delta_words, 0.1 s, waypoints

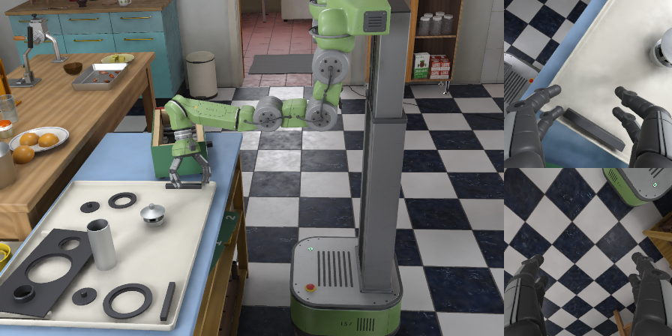R 309 1032 2370, 0 100 0, -76 0 -65, 126, tips 18 -74 147, 18 74 147, -18 74 147, -18 -74 147. L -254 923 1564, 12 91 -39, -90 -7 -42, 80, tips 18 47 147, 18 -48 147, -18 -47 147, -18 48 147. Base. Camera 1756, -3 49 87, 100 5 0

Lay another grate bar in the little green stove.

R right 0i500500500m500500500r500500500 L left 2 down 20 tipaway 0 open 1t500500500i500500500m500499500r500500500 B500501500
